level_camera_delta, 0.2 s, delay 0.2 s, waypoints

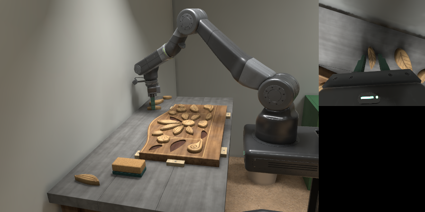R -64 440 1316, 0 100 0, -6 0 100, 37. Base. Camera 1259, -2 32 95, 100 7 0

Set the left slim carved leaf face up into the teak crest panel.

R500500500501500500476 B500500500
